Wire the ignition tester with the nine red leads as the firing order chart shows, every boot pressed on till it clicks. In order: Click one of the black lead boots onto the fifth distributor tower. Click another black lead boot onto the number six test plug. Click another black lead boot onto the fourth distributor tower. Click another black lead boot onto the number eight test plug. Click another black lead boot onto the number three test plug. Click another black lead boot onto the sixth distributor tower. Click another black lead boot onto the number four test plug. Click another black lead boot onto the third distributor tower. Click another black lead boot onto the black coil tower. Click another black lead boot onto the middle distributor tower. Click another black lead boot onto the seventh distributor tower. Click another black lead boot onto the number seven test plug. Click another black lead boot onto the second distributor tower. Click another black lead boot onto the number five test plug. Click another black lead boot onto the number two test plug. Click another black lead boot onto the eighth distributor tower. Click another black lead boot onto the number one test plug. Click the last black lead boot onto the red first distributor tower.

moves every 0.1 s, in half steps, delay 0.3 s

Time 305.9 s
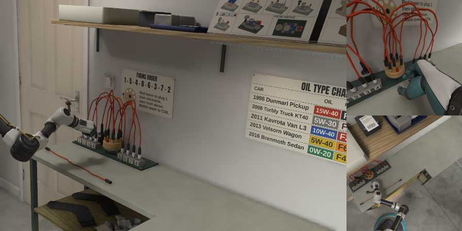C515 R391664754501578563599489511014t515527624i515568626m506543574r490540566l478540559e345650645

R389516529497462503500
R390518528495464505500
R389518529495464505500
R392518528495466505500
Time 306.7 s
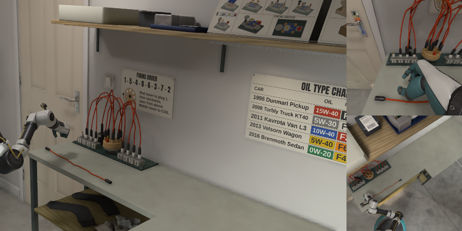C515 R347673764468581550582497558014t515527624i515568626m506543574r490540566l478540559e321672657

R471556526498486500500
R494542515
R505522505
hold
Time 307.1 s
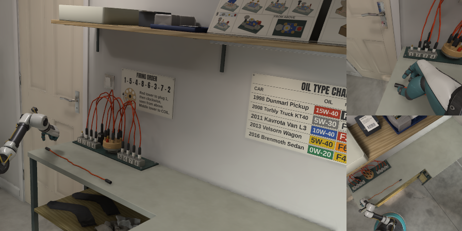C515 R330682771459581542571499571014t515527624i515568626m506543574r490540566l478540559e300680669

hold
hold
R500508506
R506518510500500502500
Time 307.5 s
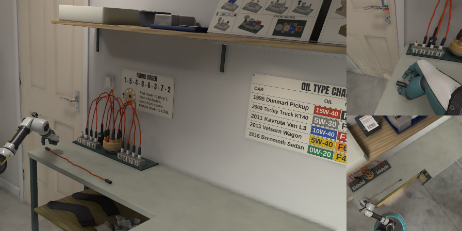C515 R330688772458581541569499573014t515527624i515568626m506543574r490540566l478540559e298681669

R507526512
R506528510500502500500
R501528504
R498524501
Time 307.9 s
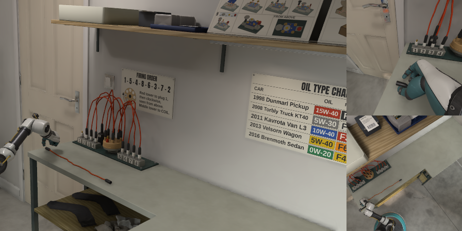C515 R330690774457581540569500573014t515527624i515568626m506543574r490540566l478540559e298681670

R496518499
R498512500500500500500
hold
hold
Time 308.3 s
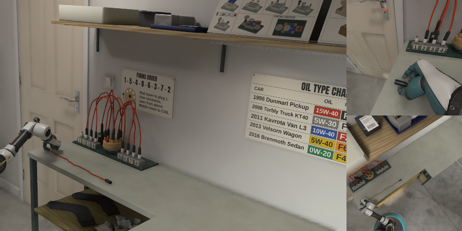C515 R331696775457581541569500572014t515527624i515568626m506543574r490540566l478540559e297681670

hold
Rt499505500i500494500
hold
Rt499506500i500493500
Rt499505500i500493500
